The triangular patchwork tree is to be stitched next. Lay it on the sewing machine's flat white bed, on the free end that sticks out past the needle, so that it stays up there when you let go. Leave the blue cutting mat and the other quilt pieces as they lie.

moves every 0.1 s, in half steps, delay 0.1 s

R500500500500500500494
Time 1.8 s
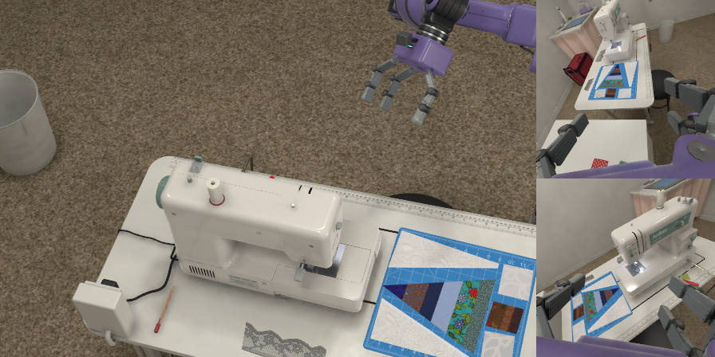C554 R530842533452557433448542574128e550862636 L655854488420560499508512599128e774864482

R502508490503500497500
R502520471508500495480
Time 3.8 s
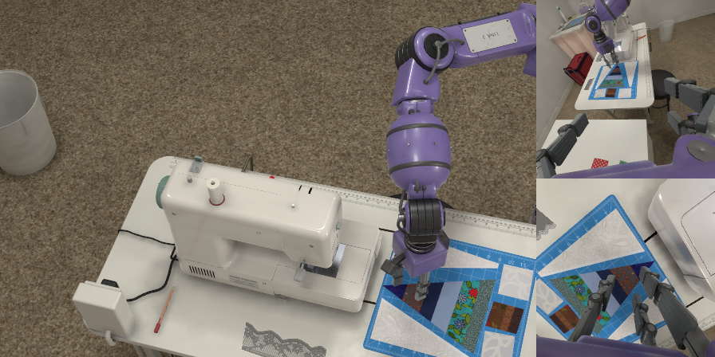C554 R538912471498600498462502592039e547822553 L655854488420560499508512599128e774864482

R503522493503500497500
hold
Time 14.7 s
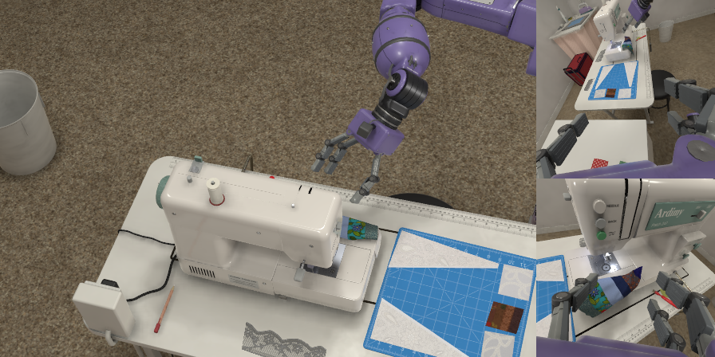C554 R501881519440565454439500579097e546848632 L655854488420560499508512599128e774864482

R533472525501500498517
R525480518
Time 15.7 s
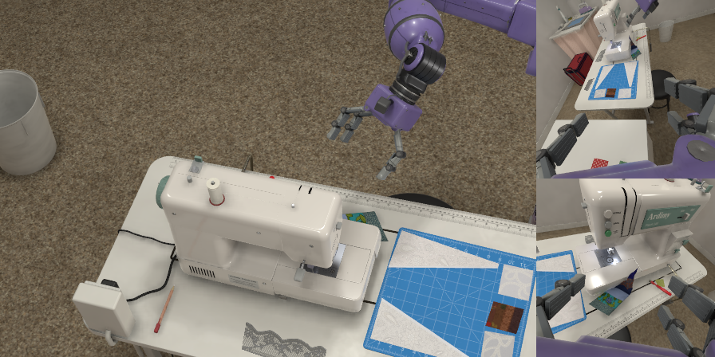C554 R511872528441567455440500580128e549849638 L655854488420560499508512599128e774864482

R496538500509518478500
R495540502509520476460
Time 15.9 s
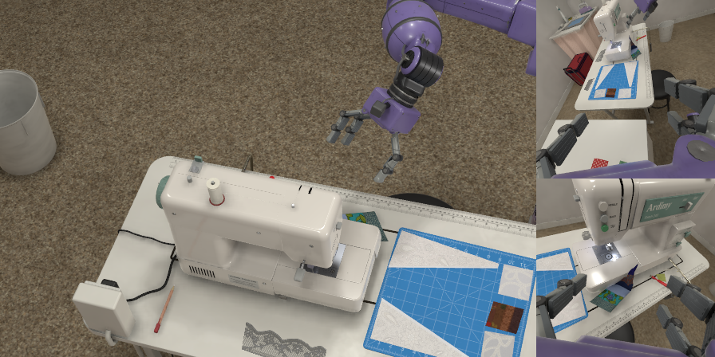C554 R511875528444572459444503583119e548847635 L655854488420560499508512599128e774864482

R493540502510520474460
R493540502510520474468
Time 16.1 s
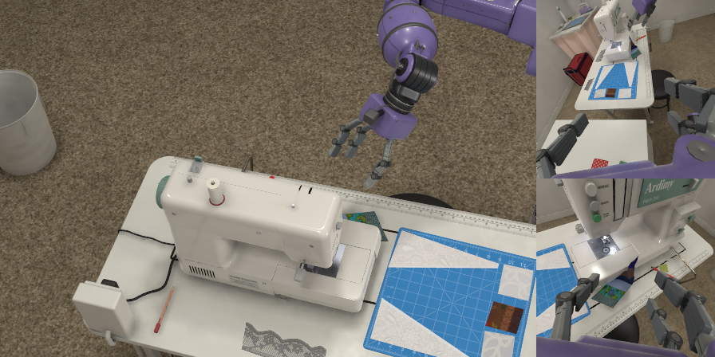C554 R510879528448578466451505587081e546845632 L655854488420560499508512599128e774864482

R494540500510520474500
R494538500508518473494
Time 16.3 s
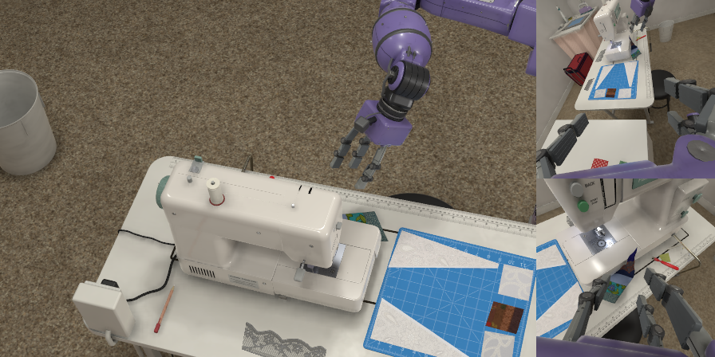C554 R509884528454585473458506591050e544844628 L655854488420560499508512599128e774864482

R492538499507518475500
R492540499509520476496
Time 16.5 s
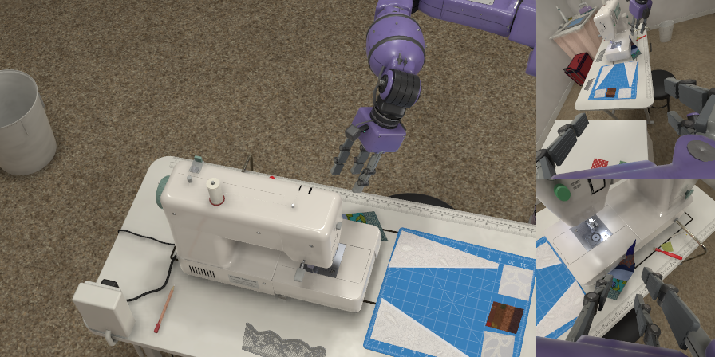C554 R509887528459589478463507593047e543842624 L655854488420560499508512599128e774864482

R493542497510520474500
R493546495510520474500
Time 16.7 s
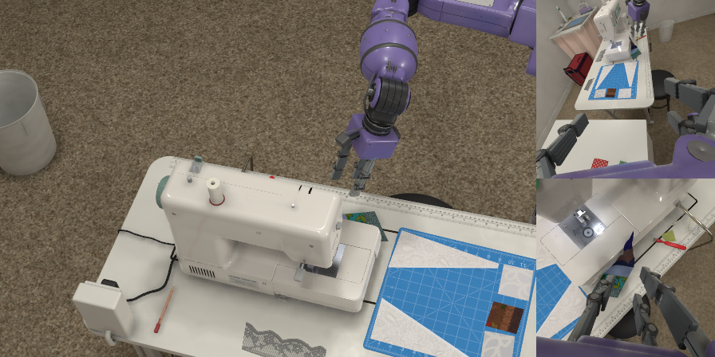C554 R508893528469594485473507596039e541840620 L655854488420560499508512599128e774864482

R493550497509520476500
R494552498507518475500
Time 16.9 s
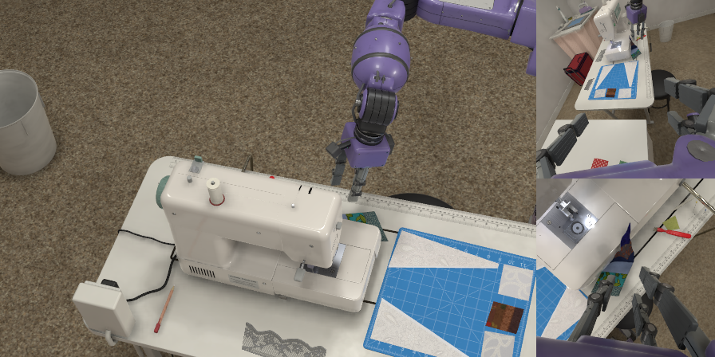C554 R507898527478597491481505598040e540839615 L655854488420560499508512599128e774864482

R494550498506516479500
R495544496506514483500e495482464
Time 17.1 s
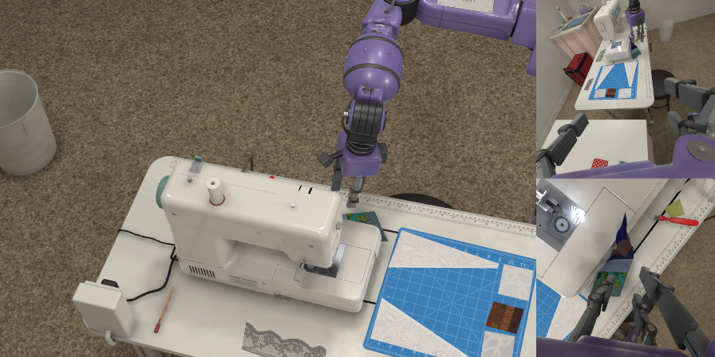C554 R506904527487599495489503599040e539837611 L655854488420560499508512599128e774864482

R497536497505510487500e496482466
R499530497504508491500e497486473
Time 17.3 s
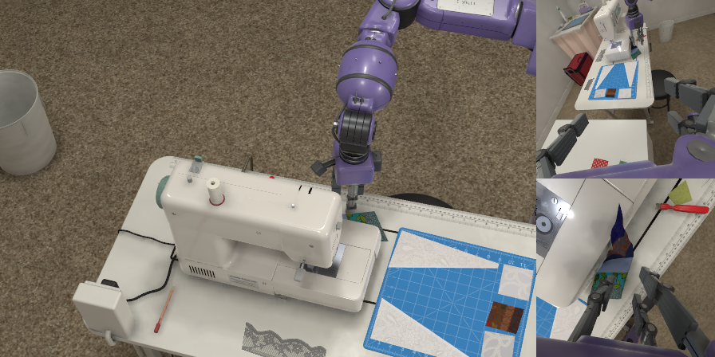C554 R506909527493600498494502600040e538835606 L655854488420560499508512599128e774864482

R498526499503506493500
R498520499500504494500
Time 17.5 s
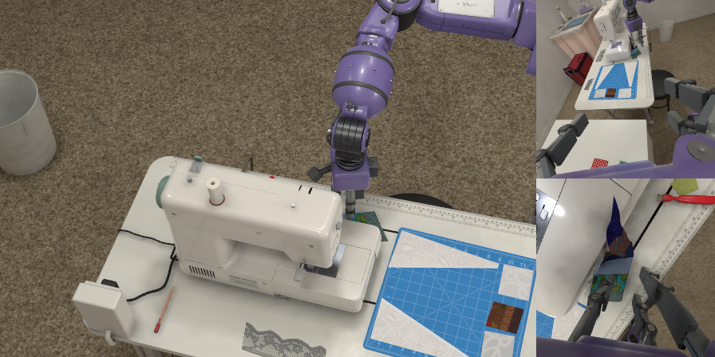C554 R506912526497600500498500600040e538833603 L655854488420560499508512599128e774864482

R500510500500502496500
R500502500
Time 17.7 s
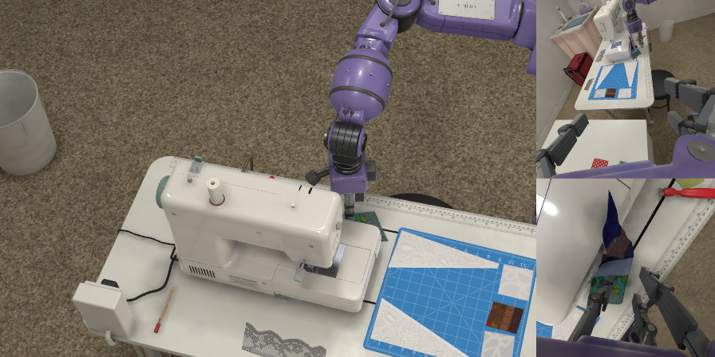C554 R505915526500600500499500600040e538833601 L655854488420560499508512599128e774864482

hold
hold
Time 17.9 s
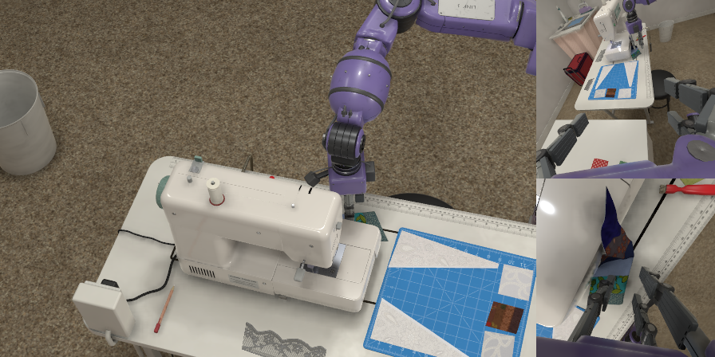C554 R505915526501600500500500600040e537833601 L655854488420560499508512599128e774864482

R501502498
R501506496
R502510494499500502500
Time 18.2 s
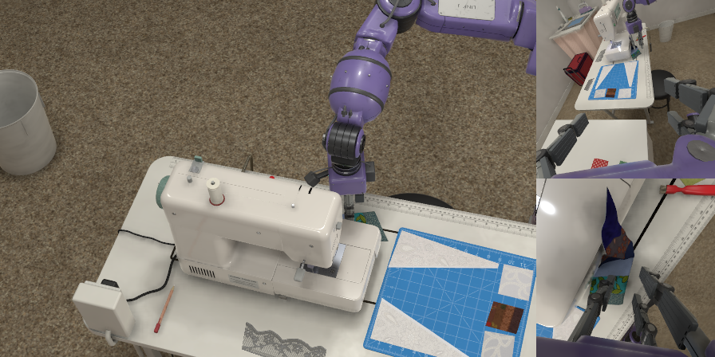C554 R505915526501600500500500600040e538833601 L655854488420560499508512599128e774864482

R500510494
R500510494
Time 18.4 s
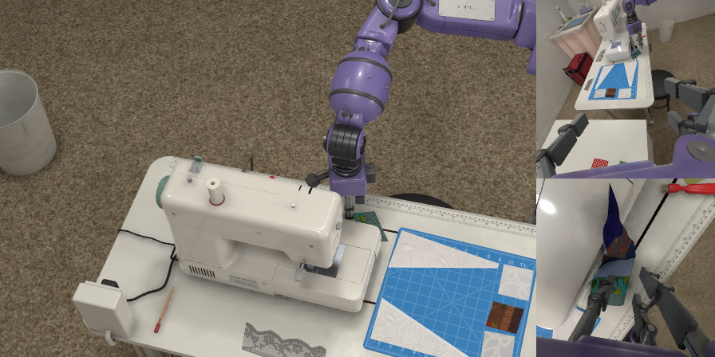C554 R506916526501600500500500600040e537832600 L655854488420560499508512599128e774864482

R500508496
R500508494
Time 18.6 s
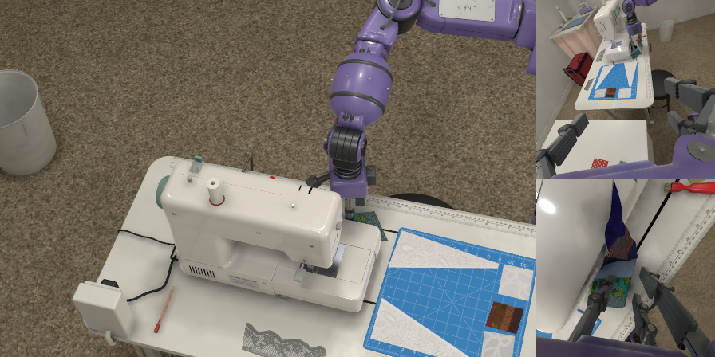C554 R506917525500600500500500600040e537832599 L655854488420560499508512599128e774864482

R500510496
R501512498
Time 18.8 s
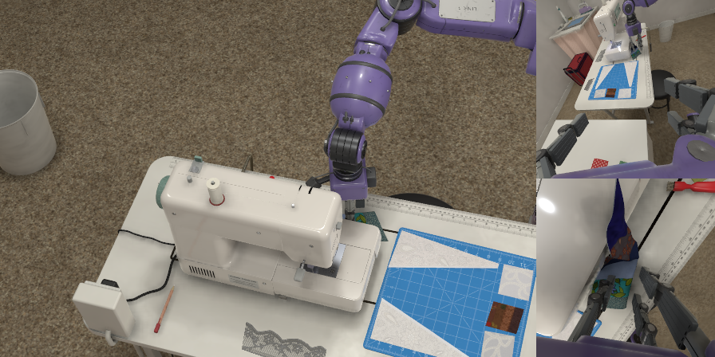C554 R506918524500600500500500600040e537832598 L655854488420560499508512599128e774864482

R500512500
R500510500
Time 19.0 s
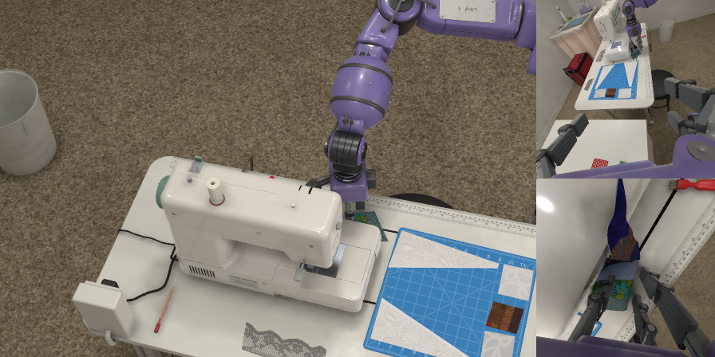C554 R506919524500600500500500600040e537831598 L655854488420560499508512599128e774864482

R500510500
R500512500
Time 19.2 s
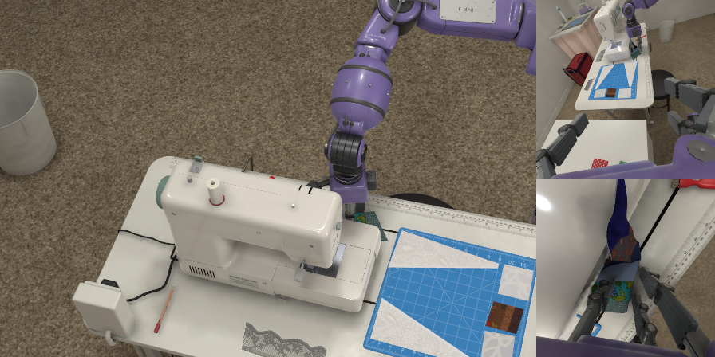C554 R506921524500600500500500600040e537831597 L655854488420560499508512599128e774864482

R500512500
R500500500
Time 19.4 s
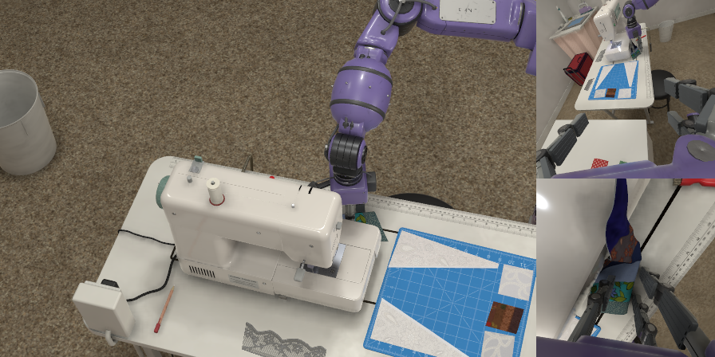C554 R506921524500600500499500600039e537831596 L655854488420560499508512599128e774864482

hold
hold
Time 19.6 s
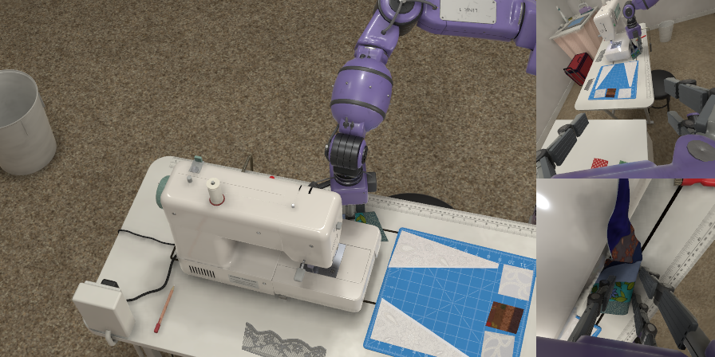C554 R506921524500600500500500600039e537831597 L655854488420560499508512599128e774864482

hold
hold
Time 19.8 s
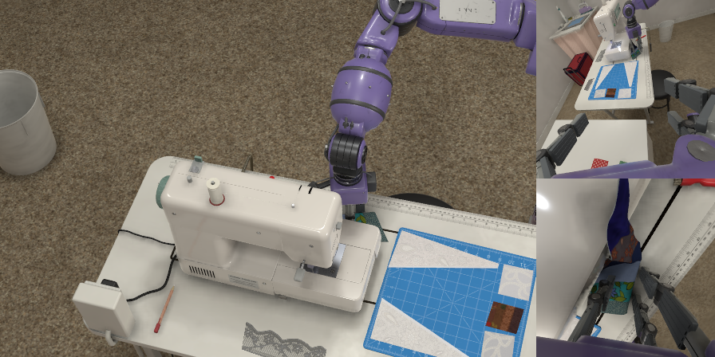C554 R506921524500600500500500600040e537831597 L655854488420560499508512599128e774864482

hold
R499502502502502501460
hold
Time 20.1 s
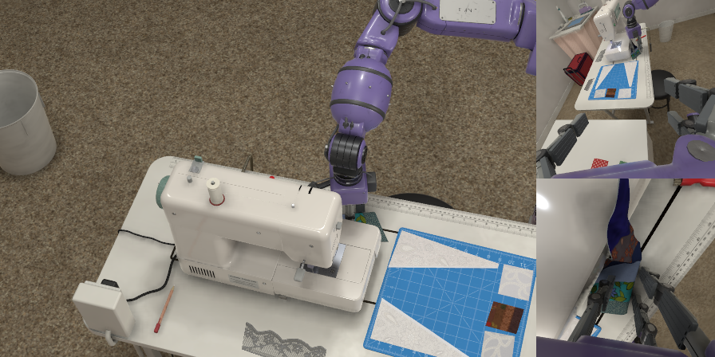C554 R506921524500600500500500600040e537831597 L655854488420560499508512599128e774864482

R500504500500500500500
hold
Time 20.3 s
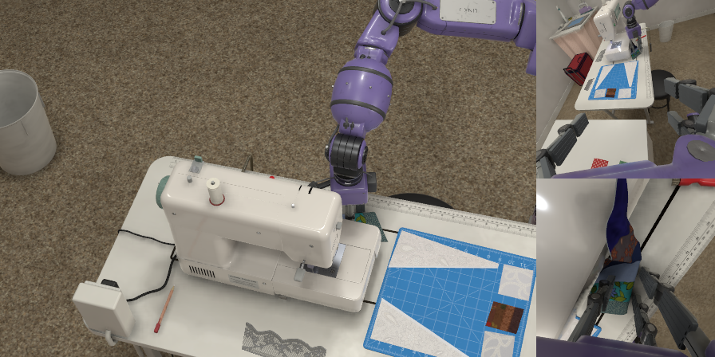C554 R506921524500600500500500600040e537831596 L655854488420560499508512599128e774864482

R499506502
hold
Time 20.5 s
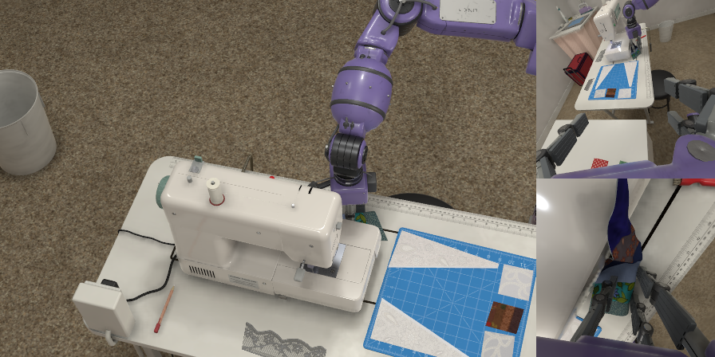C554 R506922524500600500500500600023e537831596 L655854488420560499508512599128e774864482

hold
hold
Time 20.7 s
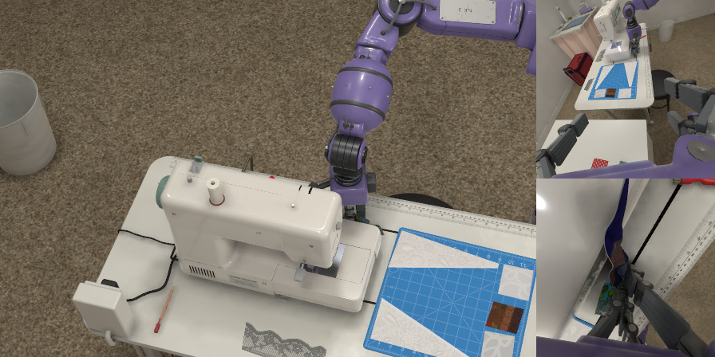C554 R506922524500600500500500600000e537831596 L655854488420560499508512599128e774864482

hold
hold
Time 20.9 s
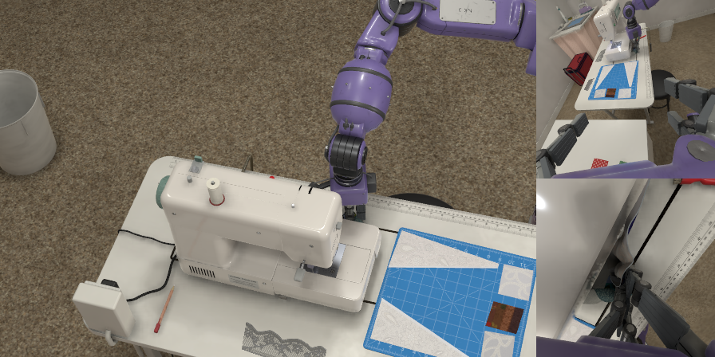C554 R506922524500600500500500600000e537831596 L655854488420560499508512599128e774864482

hold
hold
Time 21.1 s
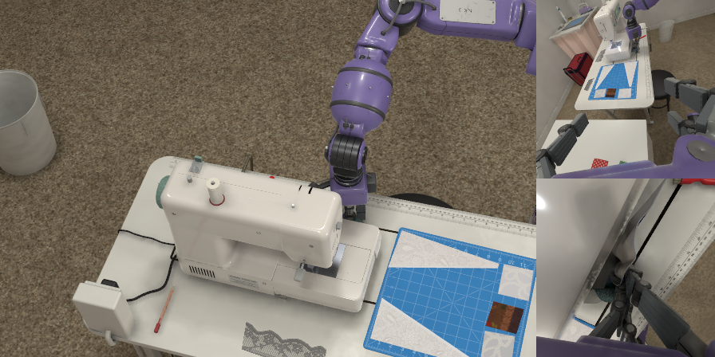C554 R506922524500600500500500600000e537831596 L655854488420560499508512599128e774864482

hold
hold
hold
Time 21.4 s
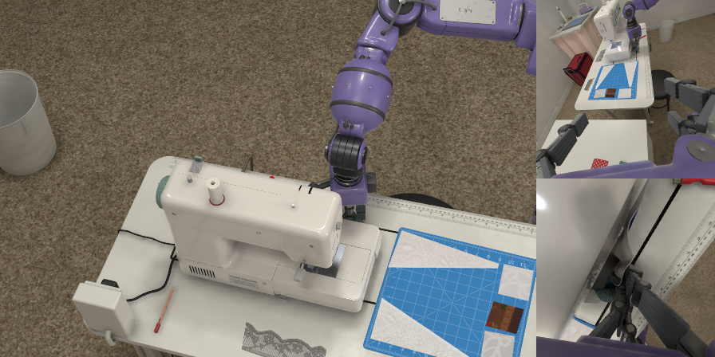C554 R506922524500600500500500600000e537831596 L655854488420560499508512599128e774864482

hold
R501482503499500502500
R503462503499498504500
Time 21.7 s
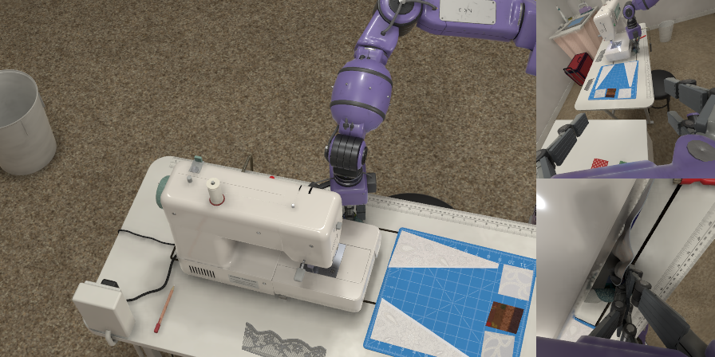C554 R506922524500600500500500600000e537831596 L655854488420560499508512599128e774864482

R505446504495496507500
R507436503496496509500
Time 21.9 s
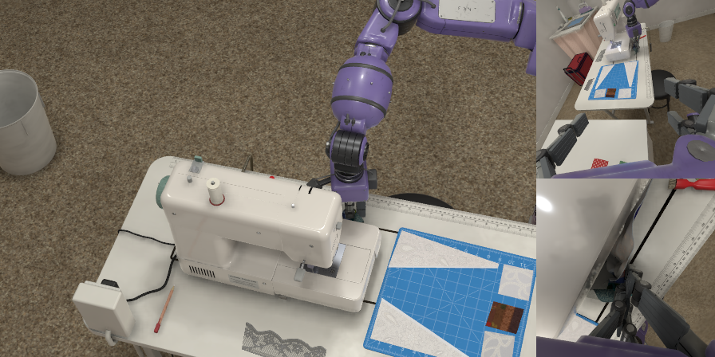C554 R506920524499600500500500600000e537832600 L655854488420560499508512599128e774864482

R512432502496492516500
R517430500494490521500
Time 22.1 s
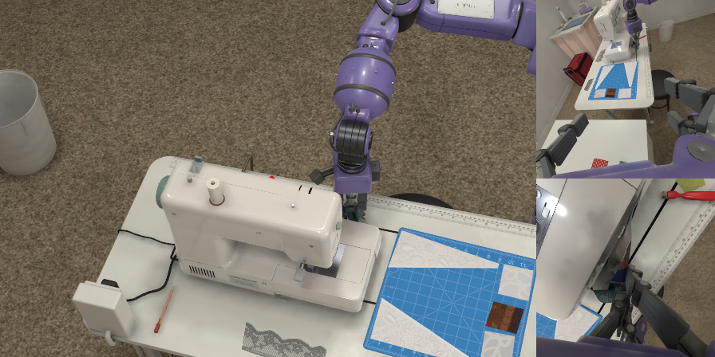C554 R506913525496600498498502600000e538835604 L655854488420560499508512599128e774864482

R522428500495486526500
R527430495497484531500e506502524
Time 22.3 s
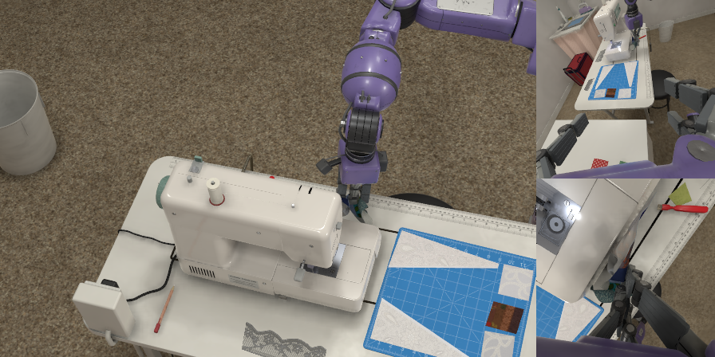C554 R508905525489599496495504600000e538837609 L655854488420560499508512599128e774864482

R533438487503482531500
R537448482508478529500
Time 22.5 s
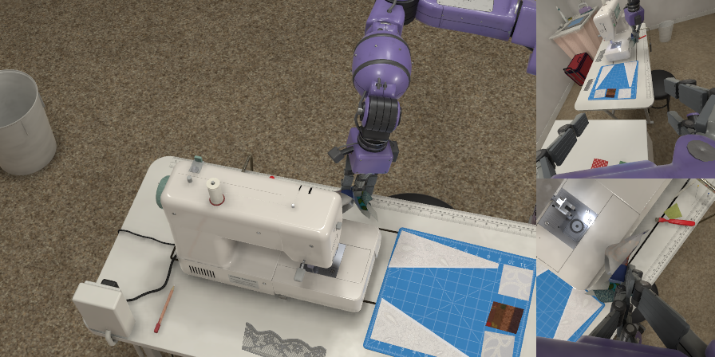C554 R511896525476597492487505599000e539838613 L655854488420560499508512599128e774864482

R538456478512476526500
R536462477514476525500
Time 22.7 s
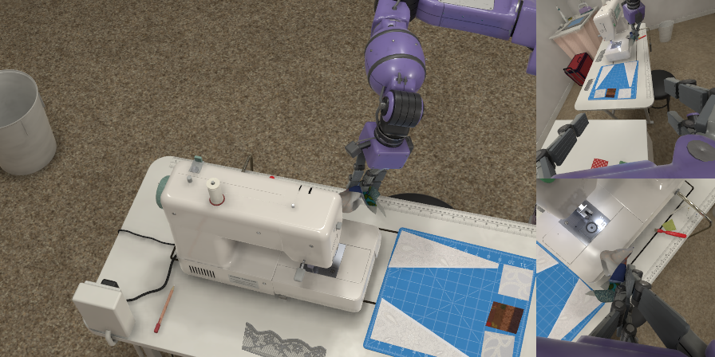C554 R515890523466594492479500598000e539836612 L655854488420560499508512599128e774864482

R537468476517476522500
R536474473518476520500
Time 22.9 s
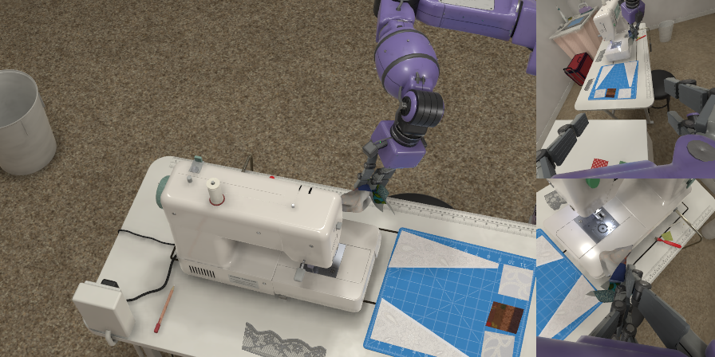C554 R519885521457590493471493595000e538834608 L655854488420560499508512599128e774864482

R535480470521476519500
R531482469523476517500
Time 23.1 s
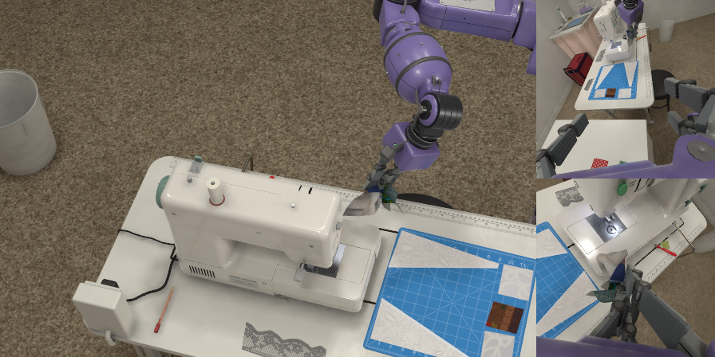C554 R522883518452588495465486593000e538832603 L655854488420560499508512599128e774864482

R529486464524478516500
R528488461524478516500
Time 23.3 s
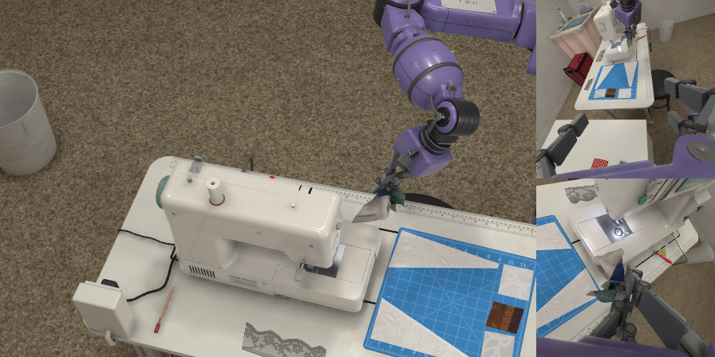C554 R527880514445584498456473586000e538828597 L655854488420560499508512599128e774864482

R525490458525478514500
R519492456525478512500
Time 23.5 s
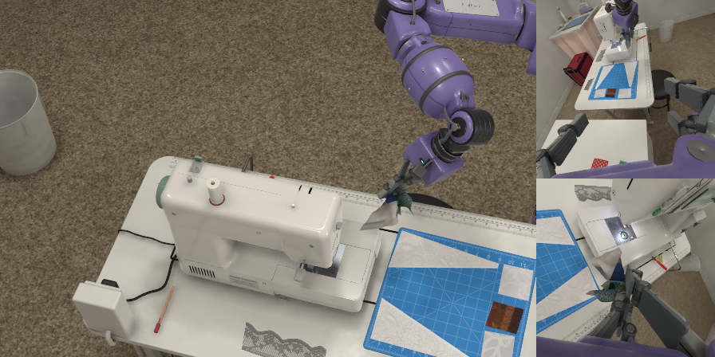C554 R529879511442581500452466581000e538825589 L655854488420560499508512599128e774864482

R514496456528478511500
R511500455526478510500
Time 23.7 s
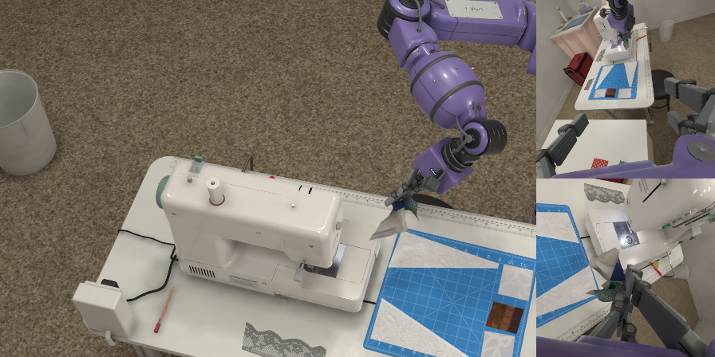C554 R532878505436577503447453571000e540822581 L655854488420560499508512599128e774864482

R507502453524478509500
R503502454525480507500
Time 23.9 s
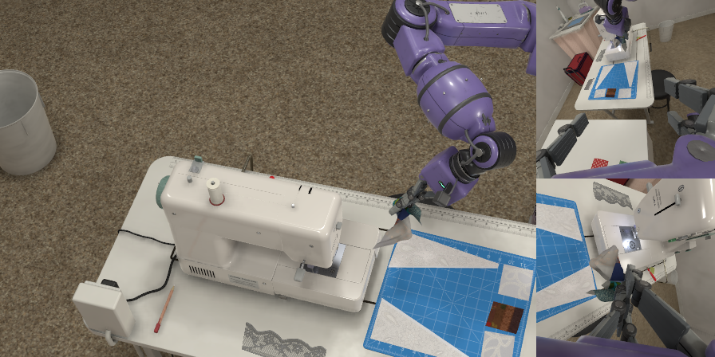C554 R533878501434575506444446563000e542819573 L655854488420560499508512599128e774864482

R499502459521482506500
R498504467516486504500
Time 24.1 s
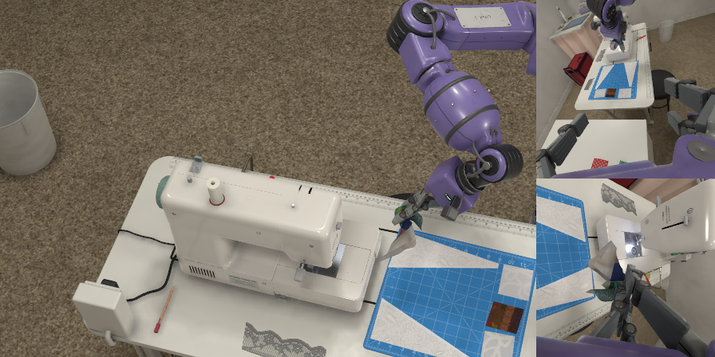C554 R534878495430571508441437550000e544817566 L655854488420560499508512599128e774864482

R497504484
R500500496502498501500
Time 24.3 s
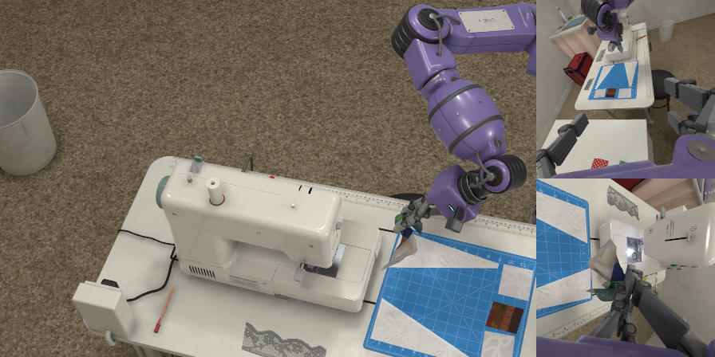C554 R533878491429570509440433543000e546816561 L655854488420560499508512599128e774864482

hold
hold
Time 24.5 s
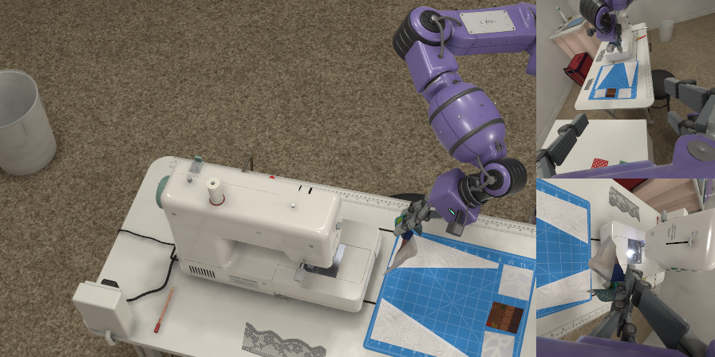C554 R533879491429569509439432541000e546816561 L655854488420560499508512599128e774864482

hold
hold
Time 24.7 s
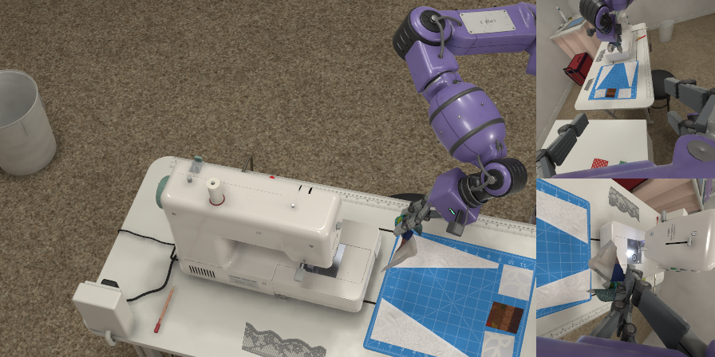C554 R533878491428569509439432541000e546816561 L655854488420560499508512599128e774864482

hold
hold
hold
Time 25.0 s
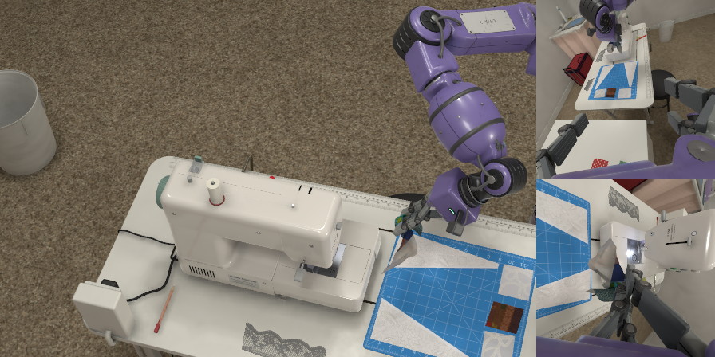C554 R533878491429569509439432542000e546816561 L655854488420560499508512599128e774864482

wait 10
R484508496496500500500e493512508
R466516494491500501500
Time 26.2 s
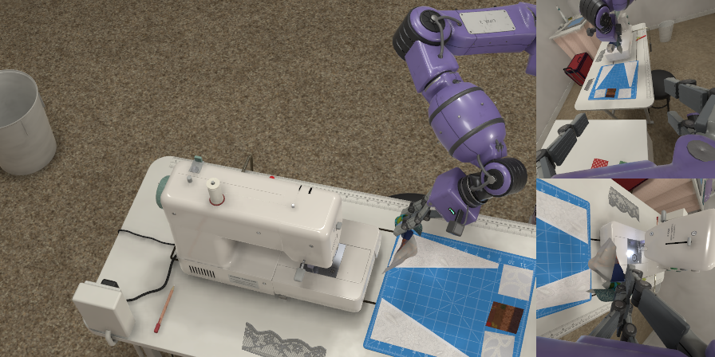C554 R533878490428569509439432542000e546816561 L655854488420560499508512599128e774864482

R451526499487500501500
R449532504485500501500
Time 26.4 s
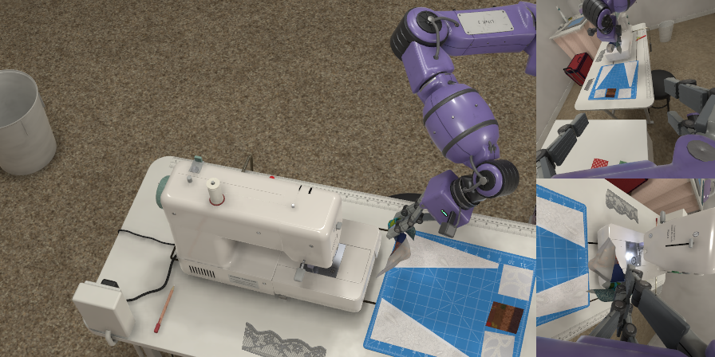C554 R528881490428569506440434545000e545818562 L655854488420560499508512599128e774864482

R451538511485500501500
R454540515485500501500
